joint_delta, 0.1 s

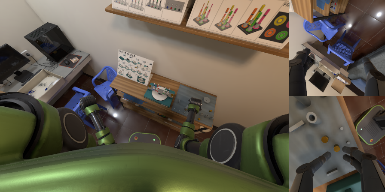R joints 24 -2 86 -15 -49 -154, 452 -404 67, -4 4 -100, -73 68 6, 28, tips 0 -23 145, 12 22 146, -12 22 146. L joints 35 -17 124 -26 -106 -32, 327 461 224, 42 39 -82, -90 5 -44, 126, tips 0 75 145, 12 -74 147, -12 -74 147. Torso joints 825. Base. Camera 94 5 989, 44 4 -90, 8 -100 0

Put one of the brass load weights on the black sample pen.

R501506471499524501499i500500500 Li500500500m500500500 B500500500
